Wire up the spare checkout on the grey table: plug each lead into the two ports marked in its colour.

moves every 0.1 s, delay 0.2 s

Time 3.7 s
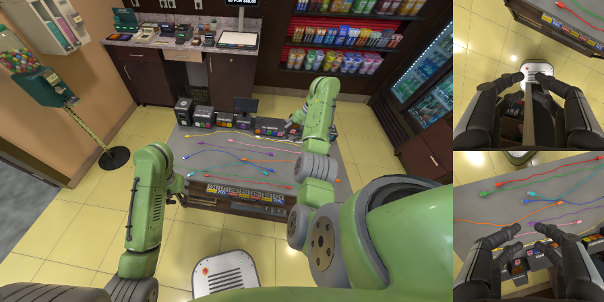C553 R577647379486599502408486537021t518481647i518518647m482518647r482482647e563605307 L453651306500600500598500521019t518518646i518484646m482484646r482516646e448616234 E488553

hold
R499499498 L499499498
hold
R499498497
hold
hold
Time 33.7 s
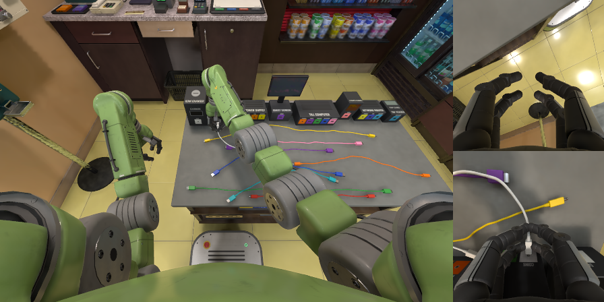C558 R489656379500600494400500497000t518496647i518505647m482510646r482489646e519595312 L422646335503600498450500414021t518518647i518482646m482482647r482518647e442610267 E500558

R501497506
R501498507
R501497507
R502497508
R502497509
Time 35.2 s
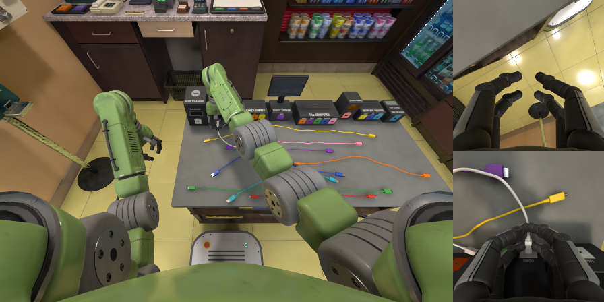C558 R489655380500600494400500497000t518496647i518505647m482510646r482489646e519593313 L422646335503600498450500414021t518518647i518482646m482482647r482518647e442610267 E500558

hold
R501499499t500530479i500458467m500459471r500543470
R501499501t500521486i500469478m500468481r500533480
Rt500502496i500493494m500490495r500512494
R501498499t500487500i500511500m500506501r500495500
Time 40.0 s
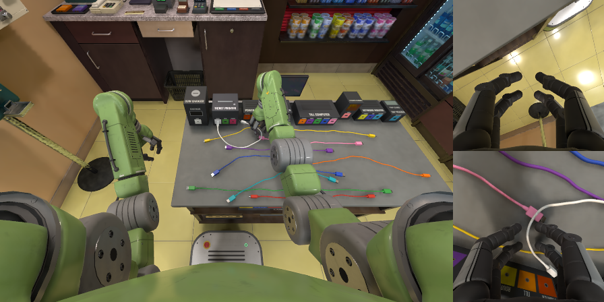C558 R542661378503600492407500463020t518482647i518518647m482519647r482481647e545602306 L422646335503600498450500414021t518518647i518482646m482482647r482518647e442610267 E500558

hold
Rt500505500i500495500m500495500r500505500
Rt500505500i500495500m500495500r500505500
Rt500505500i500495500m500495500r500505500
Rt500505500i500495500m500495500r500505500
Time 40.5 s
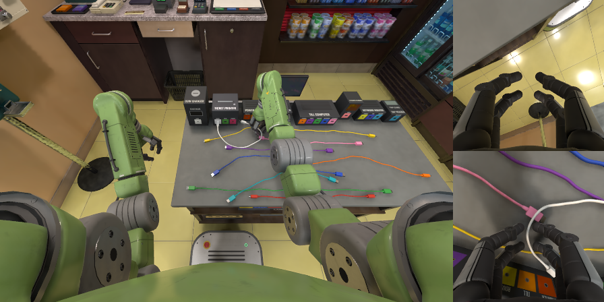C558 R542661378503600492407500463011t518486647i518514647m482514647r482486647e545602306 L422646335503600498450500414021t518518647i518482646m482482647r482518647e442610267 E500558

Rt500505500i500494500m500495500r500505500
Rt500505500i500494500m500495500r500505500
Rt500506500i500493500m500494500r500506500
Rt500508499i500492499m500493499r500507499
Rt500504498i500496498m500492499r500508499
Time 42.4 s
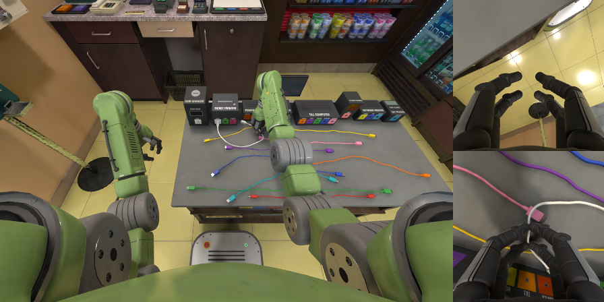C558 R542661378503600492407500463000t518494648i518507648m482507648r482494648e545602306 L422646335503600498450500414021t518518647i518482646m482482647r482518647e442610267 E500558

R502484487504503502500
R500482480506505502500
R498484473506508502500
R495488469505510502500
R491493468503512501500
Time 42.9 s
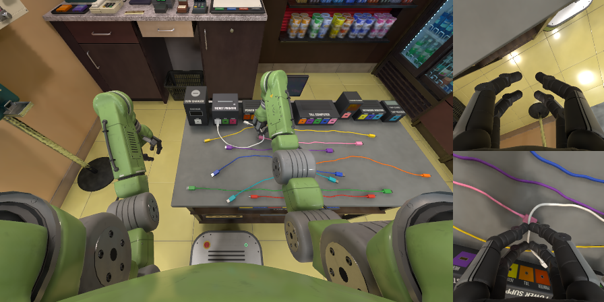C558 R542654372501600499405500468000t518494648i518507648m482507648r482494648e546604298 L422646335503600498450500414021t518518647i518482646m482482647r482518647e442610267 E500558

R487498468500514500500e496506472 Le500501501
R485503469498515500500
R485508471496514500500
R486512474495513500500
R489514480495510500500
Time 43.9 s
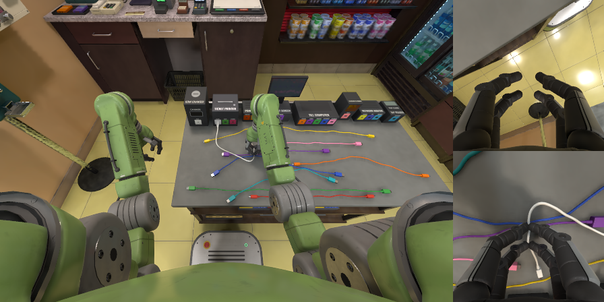C558 R531661349500600495400500505000t518494648i518507648m482506648r482494648e543615277 L422647336503600498450500414021t518518647i518482646m482482647r482518647e442611267 E500558

hold
R500500499
hold
hold
hold
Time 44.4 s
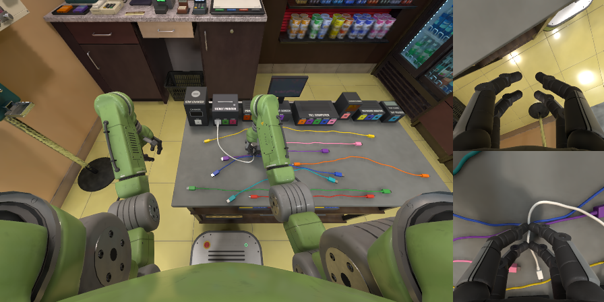C558 R531661348500600495400500505000t518494648i518507648m482506648r482494648e543615277 L422647335503600498450500414021t518518647i518482646m482482647r482518647e442611267 E500558

hold
Rt500534476i500454464m500456465r500544465
Rt500523485i500466477m500468478r500532478
Rt500502495i500492493m500493493r500507493
Rt500489498i500509498m500510498r500490498
Rt500488499i500513499m500513499r500487499
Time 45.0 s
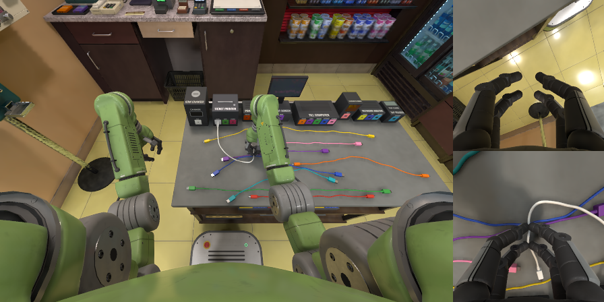C558 R531661348500600495400500505000t518494648i518507648m482507648r482493648e543615277 L422647335503600498450500414021t518518647i518482646m482482647r482518647e442611267 E500558

Rt500488500i500515501m500514501r500486501
Rt500495501i500508501m500507501r500493501
Rt500499500i500502500m500501500r500499500
Rt500502500i500499500m500499500r500501500
hold
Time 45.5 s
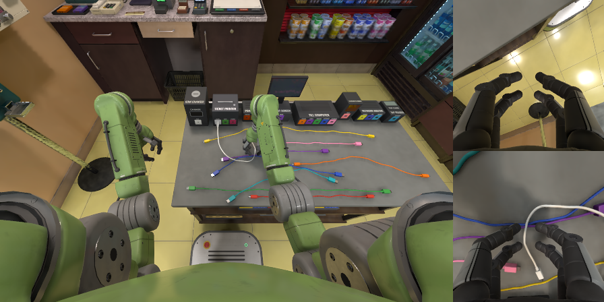C558 R531661348500600495400500505024t518480646i518520646m482520646r482480646e543615277 L422647335503600498450500414021t518518647i518482646m482482647r482518647e442611267 E500558

R501498499m500499500
R501497499
R500496499
R500494498
R500491497500501500500
R500486495501504500500
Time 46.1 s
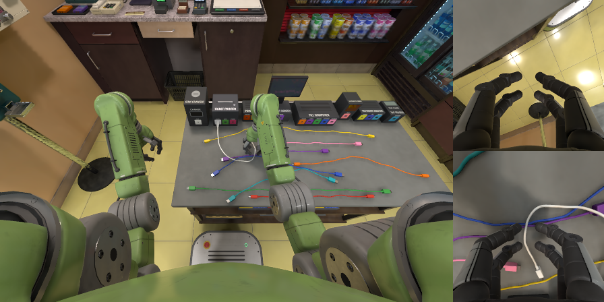C558 R531660348500600495400500505021t518482646i518519646m482519646r482481646e543615277 L422647335503600498450500414021t518518647i518482646m482482647r482518647e442611267 E500558

R499483494501507500500
R499484497501511500500
R498488500501515500500
R498490503501517500500
R498492503501516500500
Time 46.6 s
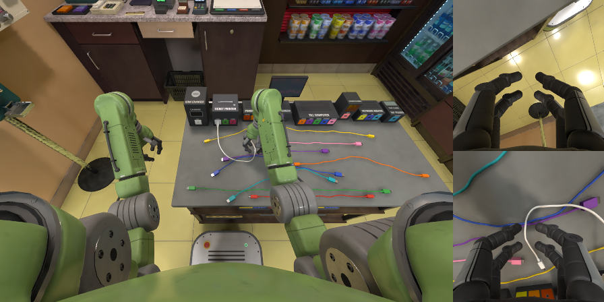C558 R531653347499600496402500518021t518482646i518519646m482519646r482481646e543612276 L422647336503600498450500414021t518518647i518482646m482482647r482518647e442611268 E500558

R499493503501512499500
R499495501501508500500
R500498500501504500500
hold
hold
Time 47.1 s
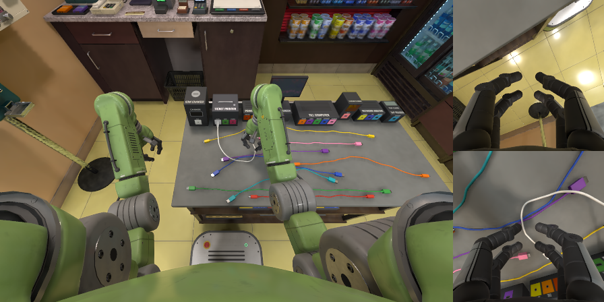C558 R530650349499600498408500539021t518482646i518519646m482519646r482481646e543612278 L422647335503600498450500414021t518518647i518482646m482482647r482518647e442611267 E500558

hold
B500496500
B500488500
B500477500
B500465499
B500454499
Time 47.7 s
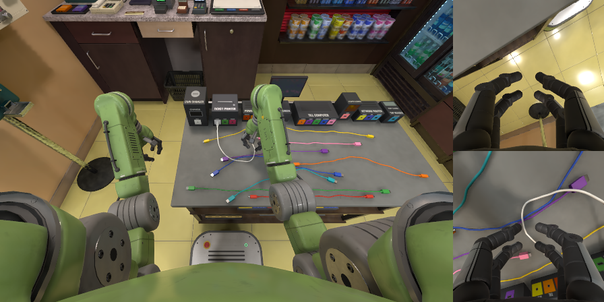C558 R530650349500600498408500539021t518482646i518519646m482519646r482481646e544612277 L422648335504600498450500414021t518518647i518482646m482482647r482518647e444611267 E500558

B500446499
B500440499
R500499499 B500436499
B500434500
B500434500
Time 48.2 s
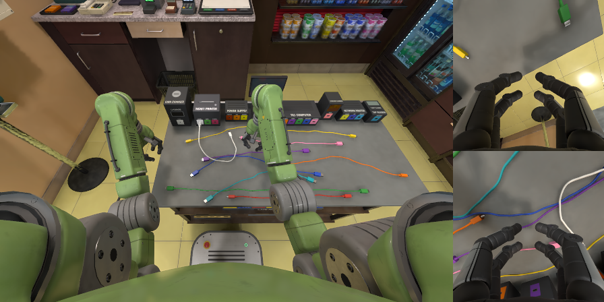C558 R530650349499600498408500539021t518482646i518519646m482519646r482481646e543612277 L422647336503600498450500414021t518518647i518482646m482482647r482518647e442611267 E500558

B500436499
B500441499
B500447499
B500456499
B500466499
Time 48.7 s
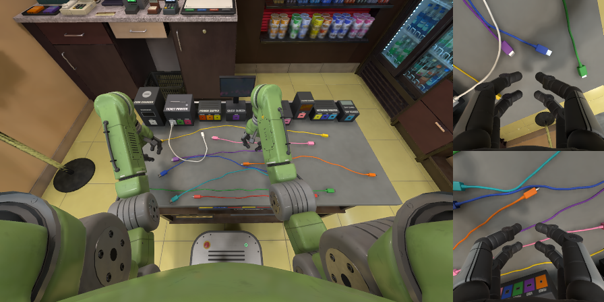C558 R529650349499600498408500539021t518482646i518519646m482519646r482481646e542612278 L421647335503600498450500414021t518518647i518482646m482482647r482518647e441611267 E500558

B500478500
B500489500
hold
hold
hold
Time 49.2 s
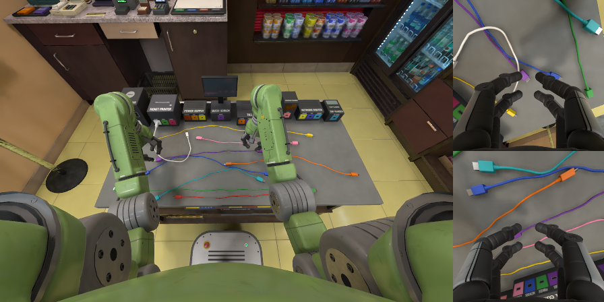C558 R529650349499600498408500539021t518482646i518519646m482519646r482481646e541612278 L421647335503600498450500414021t518518647i518482646m482482647r482518647e440611267 E500558

hold
hold
hold
hold
hold
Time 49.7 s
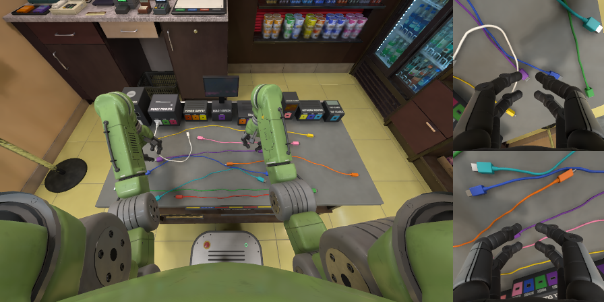C558 R530650349499600498408500539021t518482646i518519646m482519646r482481646e543612278 L422647335503600498450500414021t518518647i518482646m482482647r482518647e442611267 E500558

R504499500500503500500t500498500i500501500m500501500r500499500 L503499503500503500500
R510498501500507500500 L508499507500506500500
R517497503500512500500e506496503 L514499514500511500500
R522497504500516500500m500501500e507493502 L519499519500515500500e501500509
R526497505500518500500e505496501 L521498523501517500500e504495518
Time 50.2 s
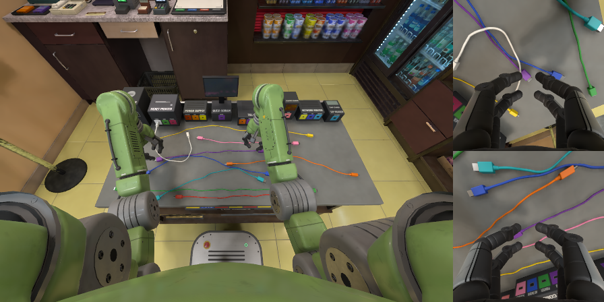C558 R532650349499600498410500543023t518480646i518520646m482519646r482481646e544612278 L423647337503600498446500416021t518518647i518482646m482482647r482518647e442610269 E500558

R526498505500519500500 L522499524500518500500
R526497506500519500500 L522500524500518500500
R526498506500519500500 L522501523501518500500
R527498505500519500500 L522503524501518500500
R527499505500519500500 L521504524501518500500
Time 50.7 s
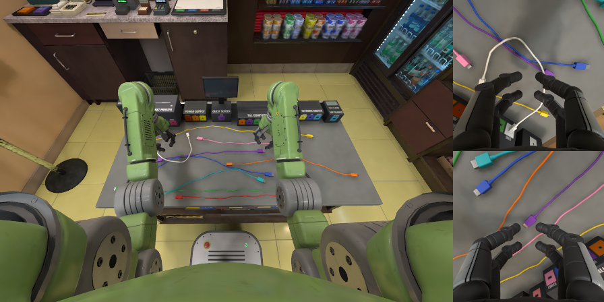C558 R544650352498600498428500569024t518480646i518520646m482520646r482480646e547611280 L433648349502600497424499435021t518518647i518482646m482482647r482518647e444609278 E500558

R527500506500519500500 L521506524501518500500
R527502506500518500500 L521507524502518500500
R527503506500518500500 L520508524501517500500
R527504506500519499500 L518508522501516500500
R527504506501519499500 L514506516501512500500
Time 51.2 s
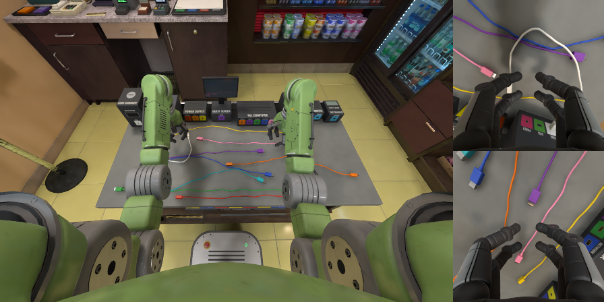C558 R558650355497600499455500589024t518480646i518520646m482520646r482480646e553612283 L445651362501600497407500464021t518518647i518482646m482482647r482518647e448608289 E500558

R527505506501519500500 L509504510501508500500
R527505505500518500500 L504501504501504500500
R526504505500517500500 L501500501501502499500
R519503504501513500500 L500500500
R512502502501509499500
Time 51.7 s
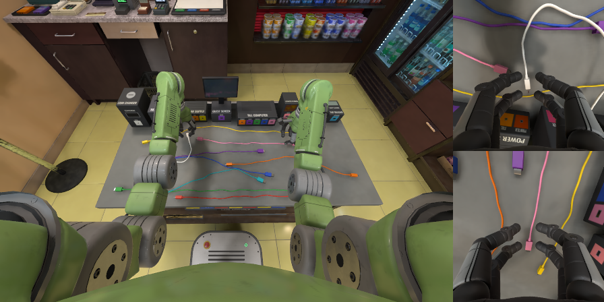C558 R572653359497600499488500599024t518480646i518520646m482520646r482480646e558615288 L451654370500600497402499482021t518518647i518482646m482482647r482518647e450607296 E500558

R506501500500505499500
R503500500
hold
hold
hold
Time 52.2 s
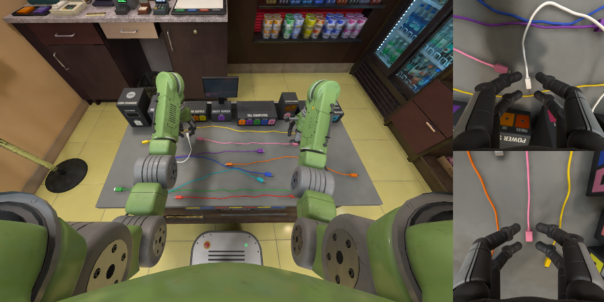C558 R578654361497600500503500600024t518480646i518520646m482520646r482480646e561616290 L451654370501600497402500483021t518518647i518482646m482482647r482518647e450608296 E500558

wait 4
R499499499
hold
hold
hold
R499506498 L501507498500495500500
R498514499e499506498 L502514497500491500500
R498520499e499508497 L503520497500490500500e501507499
R499521499e499504499 L502521497500492500500e501513498
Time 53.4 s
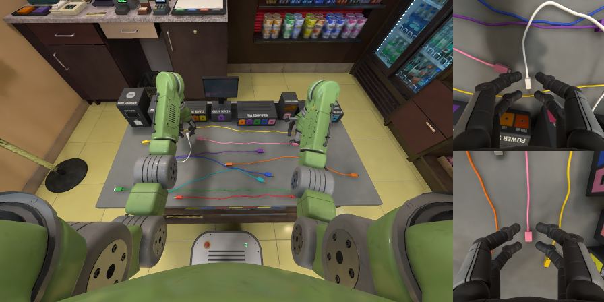C558 R578655361498600500502500600024t518480646i518520646m482520646r482480646e561617290 L451655370501600497402500480021t518518647i518482646m482482647r482518647e450608296 E500558

R499516499 L501517498501495500500
R499509499 L500510498
R499503499
hold
hold
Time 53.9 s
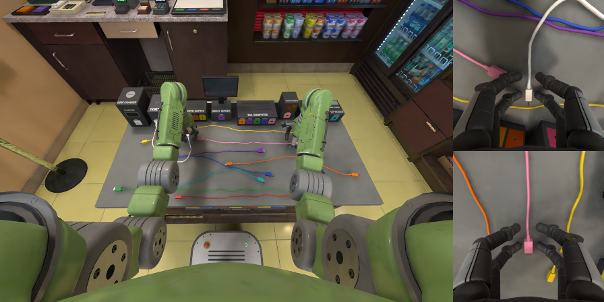C558 R578663361498600500502500600024t518480646i518520646m482520646r482480646e561619288 L452664369501600498405500469021t518518647i518482646m482482647r482518647e450613294 E500558

R500500499
Rt500502500i500498500m500498500r500502500 Lt500497500i500502500m500503500r500497500
R500499499500500498500t500504500i500496500m500496500r500504500 L499500499501500501500t500494500i500504500m500505500r500495500
R499499499500500497500t500504500 L500500499503500501500i500505500m500505500
R499499499500500497500t500504500i500496500m500496500r500504500 L500499499503500501500t500494500i500505500m500505500r500495500
Rt500504500i500496500m500496500r500504500 Lt500495500i500505500m500505500r500495500
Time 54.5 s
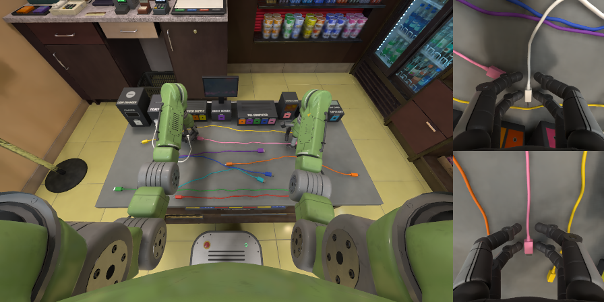C558 R578664361499600500502500600019t518483646i518518646m482518646r482482646e560619288 L452664369500600499405500469015t518514647i518484646m482485647r482515647e451614294 E500558

Rt500504500i500496500m500496500r500504500 Lt500495500i500505500m500502500r500495500
Rt500504500i500496500m500499500r500501500 Lt500494500i500505500m500500499r500500499
Rt500504500i500496500m500501500r500499500 L500500499t500494500i500505500m500500499r500500499
Rt500504500i500496500 Lt500494499i500505500
Rt500504500i500496500 Lt500493499i500506499
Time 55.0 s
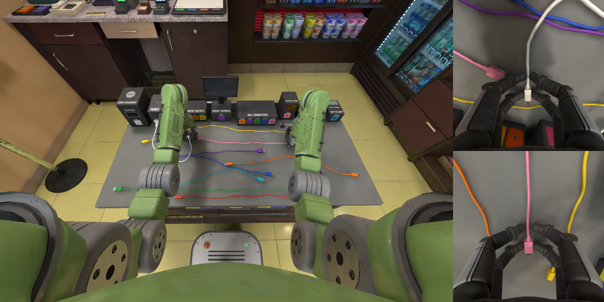C558 R578664361501600500502500600007t518489646i518512646m482515647r482485647e560619288 L452664369499600501405500469002t518507647i518490647m482486647r482513647e451615292 E500558

Rt500504500i500496500 Lt500497499i500503499
Rt500504500i500495500 Lt500485492i500520490m500518492r500482492
Rt500505500i500495500 Lt500473484i500536477m500534481r500466481
Rt500506500i500494500 Lt500466476i500545465m500542470r500458470
Rt500505499i500493499
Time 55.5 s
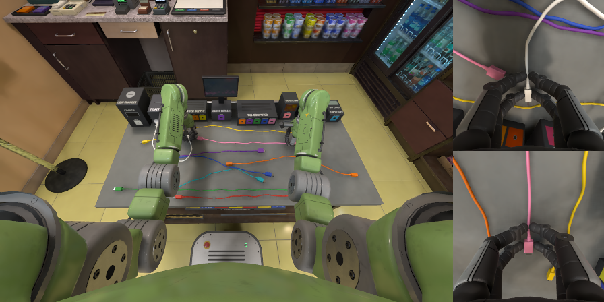C558 R578664361501600500502500600000t518493647i518509647m482516647r482484647e560619288 L452663369499600501405500469000t518506648i518490648m482488646r482511646e451615293 E500558

Rt500514493i500481490m500482493r500518493 Li500545466m500541471
Rt500526484i500465477m500466482r500534482 Lr500460471
Rt500534476i500455464m500457471r500543471
hold
Rt500531478i500458466
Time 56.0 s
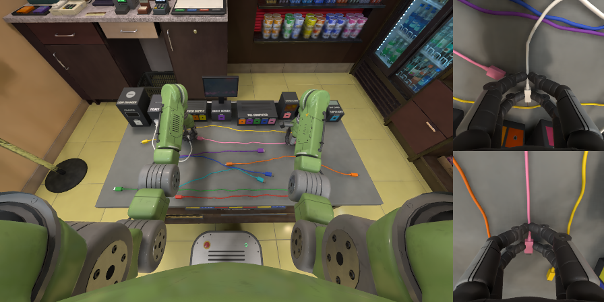C558 R578664361501600500502500600000t518496647i518506647m482514646r482488646e560619288 L452664369499600501405500469000t518506647i518490647m482489646r482510645e451615293 E500558

R500499499
R500496499500499500500 L499497499
R500491500500497500500 L498493499
R499486503500492500500 L494487499500501500500
R499483505501487500500e501492508 L490483498
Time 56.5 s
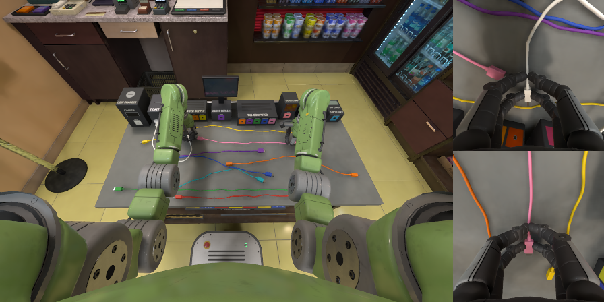C558 R578663361501600500501500600000t518496647i518506647m482513646r482488646e560619288 L452663369499600501405500469000t518505647i518490647m482489646r482510645e451615292 E500558

R498484506500483500500e501492510 L484480499500502500500
R499486507500481500500 L478480499500503500500
R499489508500481500500 L472481499500504500500
R499492508500481500500 L467484498500504500500
R499493508500480500500 L463488499500504500500
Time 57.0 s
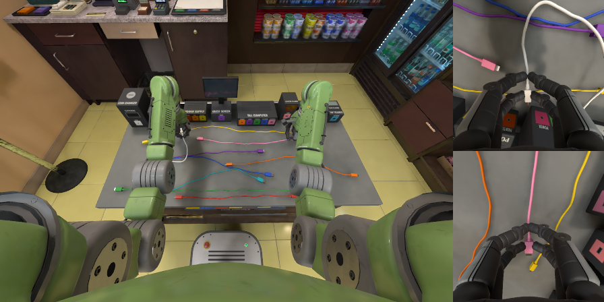C558 R577657364501600500475500597000t518496647i518506647m482513646r482488646e560616291 L444655369500600501404500472000t518506647i518490647m482489646r482510645e448611293 E500558

R499495508500480500500 L460493499500505500500
R500496508501480500500 L460496499500505500500
R500497508501480500500 L460497498500505501500
R500497508501481500500 L460498498500505501500
R500499508500481500500 L460499498500505500500
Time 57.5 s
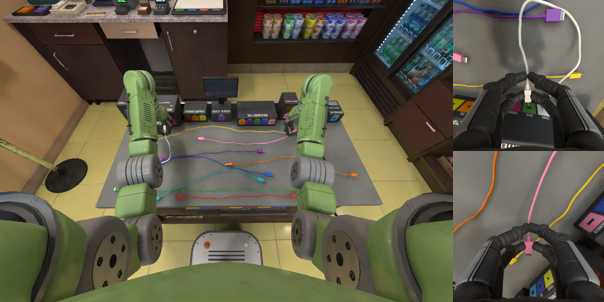C558 R577654369501600501443500582000t518496647i518506647m482513646r482488646e561611295 L425651369500600501402500481000t518506647i518490647m482489646r482510645e440606294 E500558

R501499508500481500500 L460499499500505500500
R501499508500480500500 L460500499500505500500
R501499509501480500500 L460503499501505501500
R501500509501481500500 L462505499501505501500
R502500509500481500500 L467507501500505501500
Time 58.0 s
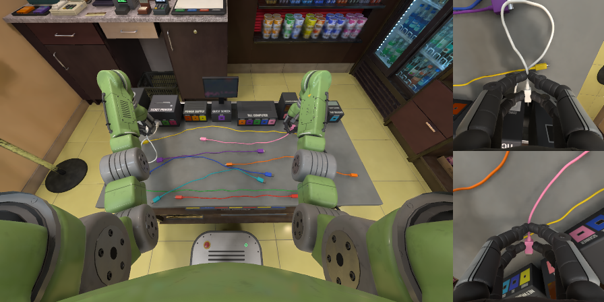C558 R578654374500600501418500557000t518497646i518506647m482513646r482488646e561608299 L404651369500600501401501490000t518506647i518490647m482489646r482510645e431603297 E500558

R502500509500480500500 L472508503500504500500
R502500510501480500500 L478510505500503500500
R502502510501481500500 L484509506501503501500
R502503512500482500500 L492507505
R502506513500482500500 L497504503
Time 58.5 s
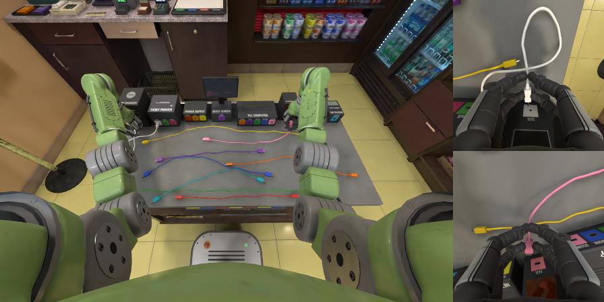C558 R578654379500600501403500524000t518497646i518506647m482513646r482488646e562604303 L389656371501600500400501497000t518506647i518491647m482489646r482510645e422601300 E500558

R502506511501487500500 L500501502
R502505506501492500500 L501500500500501500500
R501502502501496500500 L500499499
R501500501 L500499499
R500500500500499499500
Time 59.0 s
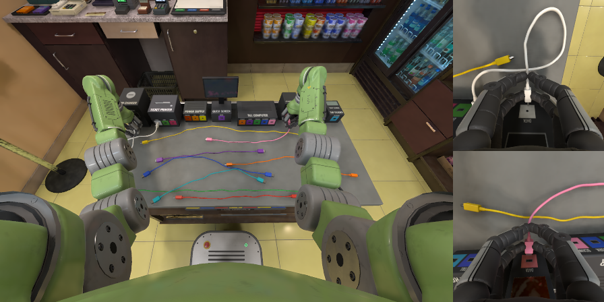C558 R579657385500600501400500501000t518497646i518506647m482513646r482488646e563600308 L387658373500600501400500499000t518506647i518491647m482489646r482510645e421600302 E500558

hold
hold
hold
hold
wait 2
R501499498 L501499498
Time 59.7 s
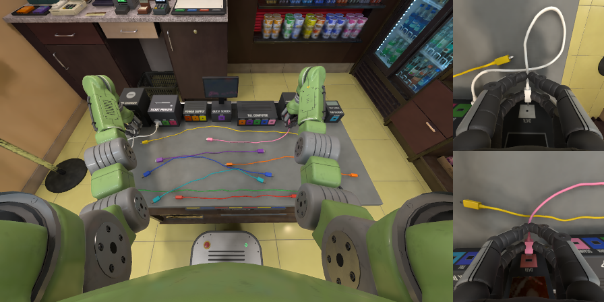C558 R579658386500600501400500500000t518497646i518505647m482513646r482488646e563600309 L387658373500600501400500499000t518506647i518491647m482489646r482510645e421600302 E500558

hold
hold
L501498499
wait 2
R501500501501498501500 L501500501500501500500
R502500503502496500500 L500500504500503500500
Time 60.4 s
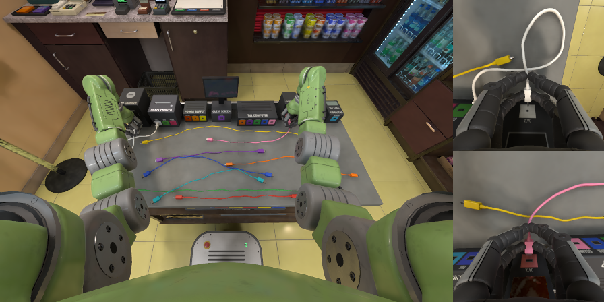C558 R579658385500600501400500500000t518497646i518505647m482513646r482488646e563600309 L387658373500600501400500499000t518505647i518491647m482489646r482510645e421600302 E500558

R502499505502497500500 L500499507499503500500
R500499505501498500500 L501500507499502500500
R500499504 L501499505500501500500
R500499503 L501500503
R500499503 L500498503
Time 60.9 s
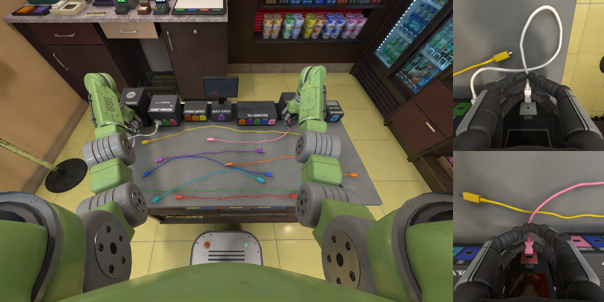C558 R580658388500600503400500496000t518497646i518505647m482513646r482488646e564599310 L387658376500600500400500503000t518505647i518491647m482489646r482510645e420598305 E500558

R500499503 L500499503
R500498503 L500498504
R501498504 L501499504
R501498505 L501498505
R501498506 L501498505
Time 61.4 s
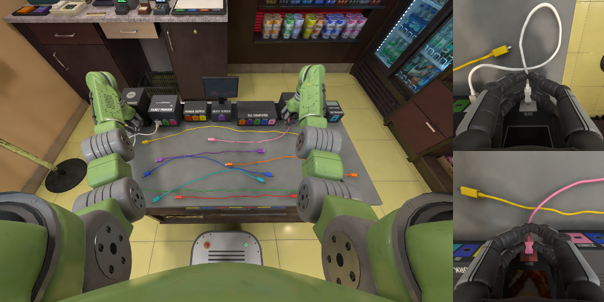C558 R580658390500600503400500495000t518497646i518506647m482513646r482488646e564597313 L387658378500600500400500503000t518505647i518491647m482489646r482510645e420596308 E500558

R500497507 L501497505
R500498506501500500500 L501498506
R500498506 L501497507
R501497508 L501497507
R501497510 L501497507
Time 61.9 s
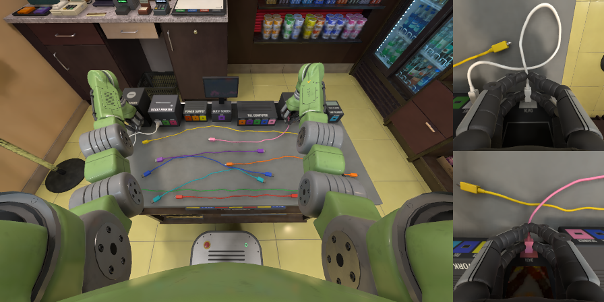C558 R580657392500600502400500495000t518497646i518506647m482513646r482488646e564595315 L387658381500600499400500503000t518505647i518491647m482489646r482510645e419593311 E500558

R501496511 L501497508
L501496510
L501496511
L501495511
hold
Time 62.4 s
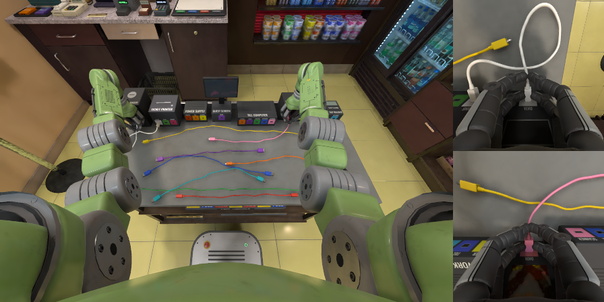C558 R580657394500600502400500496000t518497646i518506647m482513646r482488646e565592319 L387658383500600499400500503000t518505647i518491647m482489646r482510646e419592314 E500558

hold
R500497506 L500496506
R500498502 L500497502
R500498499 L500497499
R500498496 L501498496
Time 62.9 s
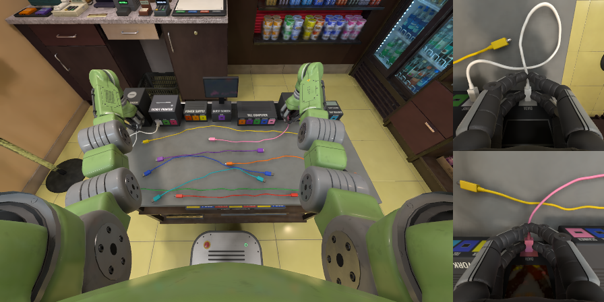C558 R580657394500600502400500495000t518497646i518506647m482513646r482488646e564593318 L387658383500600500400500503000t518505647i518491647m482489646r482510645e419592314 E500558

R501498496 L501498496
hold
hold
hold
hold
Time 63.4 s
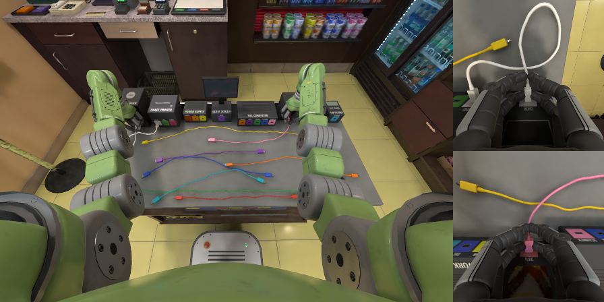C558 R580657391500600503400500495000t518497646i518505647m482513646r482488646e564596313 L387658380500600500400500503000t518505647i518491647m482489646r482510646e419594308 E500558

R501499499t501527482i500461471m500462476r500538476 L501498499t500471480i500541471m500537475r500463475
R501499501t501511492i500480487m500477489r500522489 L501498500t500487491i500523487m500521489r500480489
R501498500t500491499i500505498m500498499r500500499 L501497500t500507498i500498497m500499499r500502499
Rt500484500i500514500m500506501r500492501 L501497499t500514499i500489500m500491501r500510501
R500497498i500517501m500507501r500492501 L501496498t500515500i500486501m500490501r500511501
